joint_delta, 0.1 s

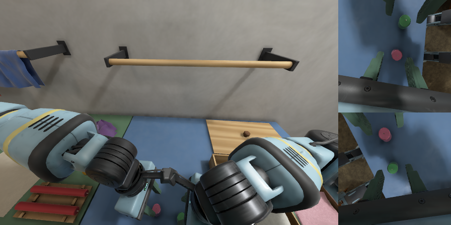R joints 106 29 -84 143 -107 87 38, 292 -42 78, 7 25 -96, 97 -26 0, 44. L joints 132 32 -108 136 89 -57 -3, 315 45 78, -7 -30 -95, -97 26 -1, 44. Torso joints 372. Base. Head 0 38. Camera 213 0 486, 79 0 -61, 0 -100 0

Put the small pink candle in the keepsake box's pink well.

R490496486504476500512500 L497492484507475511519500 T496 B500500500 E500500
